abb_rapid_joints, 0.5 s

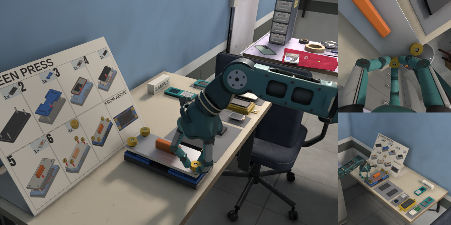R joints -23 11 84 11 -56 162, 471 181 902, 0 0 -100, -80 -60 0, 19, tips 0 -19 150, 16 9 151, -14 8 151. Torso joints 839. Base. Camera 81 675 1392, 61 -62 -49, -70 -71 3
MoveAbsJ [-22.5,10.7,84.3,11.1,-56.4,162.5], vmax, fine, tool0;
g_MoveTo 19.3;
Set_thumb [0.0,-19.3,150.2];
Set_index [15.7,9.1,150.8];
Set_middle [-14.1,8.2,150.6];
Set_torso [839.2];
Set_base [0.0,0.0,0.0];

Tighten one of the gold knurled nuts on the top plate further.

MoveAbsJ [-22.6,10.9,84.2,10.8,-56.3,162.8], vmax, fine, tool0;
g_MoveTo 23.3;
Set_thumb [0.0,-22.2,149.6];
Set_index [17.8,10.7,150.7];
Set_middle [-15.6,8.4,151.1];
